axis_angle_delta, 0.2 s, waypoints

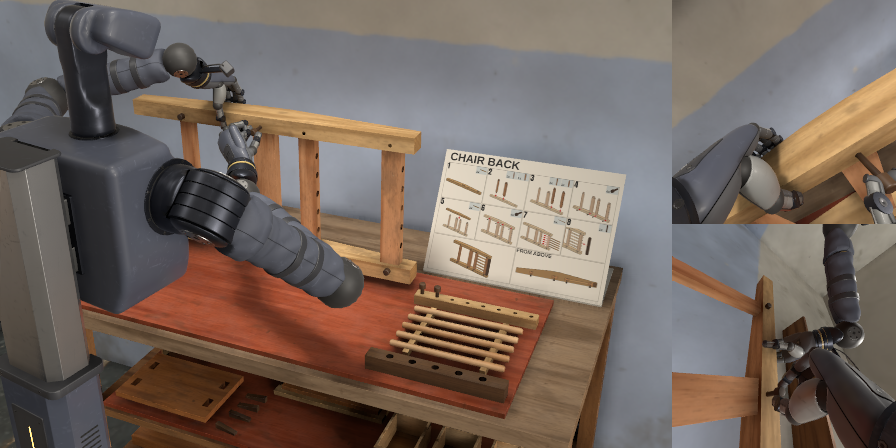R 565 94 362, 99 9 12, -14 85 50, 3, tips 16 34 124, 16 58 125, 6 45 62, -10 44 56, -22 42 51. L 620 200 370, 25 -3 -97, -96 -16 -24, 63, tips 15 -8 125, 21 -87 125, 4 -86 125, -13 -85 121, -27 -86 109. Base. Camera -824 -1064 1000, 75 50 -43, 55 -83 -1

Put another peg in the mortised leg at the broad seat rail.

right position: 1.1 0.3 0.0; gripper: 0.0; thumb: 0.2 1.6 -0.5; index: 0.2 -1.5 -0.5; middle: 0.0 0.0 0.0; ring: 0.0 0.0 0.0; little: 0.0 0.0 0.0
left position: 0.0 0.0 0.0; rotation: 0.31 -0.95 0.03 1.1; gripper: 4.9; thumb: 0.0 -4.3 -1.0; index: -0.1 2.5 -0.3; middle: 0.0 1.1 -0.2; ring: 0.0 0.6 0.0; little: 0.0 0.2 0.0
base: 0.0 0.0 -0.1
